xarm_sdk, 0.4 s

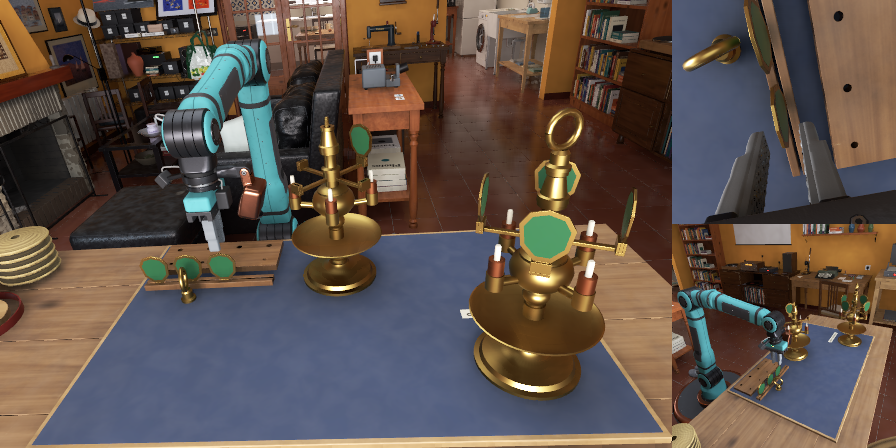R 633 157 970, 0 -1 -100, -97 -25 0, 24. Base. Camera 1294 641 1405, -83 -29 -47, -28 96 -8
arm.set_servo_cartesian([633.1, 157.0, 970.1, 179.8, -0.2, -75.3])
arm.set_gripper_position(187)
base.move(0.0, 0.0, 0.0)

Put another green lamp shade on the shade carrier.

arm.set_servo_cartesian([632.2, 157.1, 946.3, 179.8, -0.2, -75.3])
base.move(0.0, -0.1, 0.0)
